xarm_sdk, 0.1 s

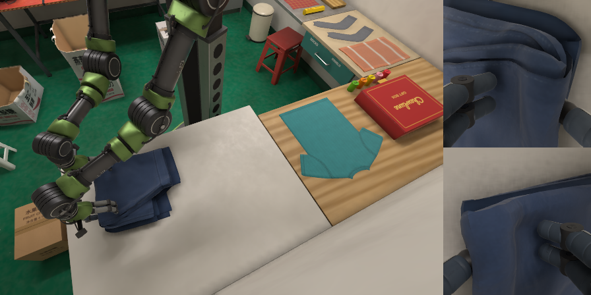R 521 53 60, -44 24 -87, -76 41 50, 37, tips 0 -28 145, 12 26 147, -12 26 146. L 611 210 59, -44 24 -87, 76 -41 -50, 38, tips 0 29 145, 12 -26 147, -12 -26 147. Base. Camera 508 614 865, -41 -28 -87, -63 78 5
right.set_servo_cartesian([521.4, 52.9, 60.0, 150.0, 0.0, -118.1])
right.set_gripper_position(249)
right.move_thumb(0.0, -27.9, 145.1)
right.move_index(11.5, 26.0, 146.5)
right.move_middle(-11.5, 26.1, 146.4)
left.set_servo_cartesian([610.5, 210.3, 58.7, -150.0, 0.0, 61.9])
left.set_gripper_position(253)
left.move_thumb(0.0, 28.5, 145.4)
left.move_index(11.5, -26.3, 146.8)
left.move_middle(-11.5, -25.9, 146.5)
base.move(0.0, 0.0, 0.0)

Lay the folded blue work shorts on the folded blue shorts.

right.set_servo_cartesian([523.0, 52.2, 60.2, 149.9, -0.1, -118.1])
right.set_gripper_position(353)
right.move_thumb(0.0, -40.7, 145.1)
right.move_index(11.5, 31.2, 146.6)
right.move_middle(-11.5, 31.3, 146.4)
left.set_servo_cartesian([611.7, 209.7, 60.2, -149.7, 0.0, 61.9])
left.set_gripper_position(333)
left.move_thumb(0.0, 37.6, 145.4)
left.move_index(11.5, -31.2, 146.8)
left.move_middle(-11.5, -31.0, 146.5)
base.move(0.2, -0.1, 0.0)
